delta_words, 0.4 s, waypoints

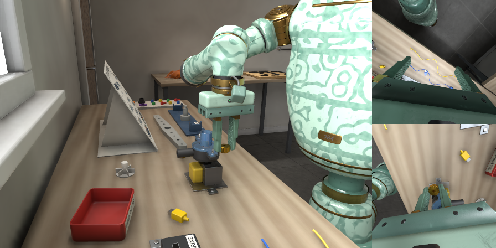R 88 233 587, 1 100 0, -94 1 -33, 24. L 379 80 375, 1 100 1, 60 0 -80, 110. Base. Camera 366, 0 30 95, 100 0 0

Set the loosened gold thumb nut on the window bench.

R right 44 down 90 near 47 cw 29 close 24 L right 0 B500500500
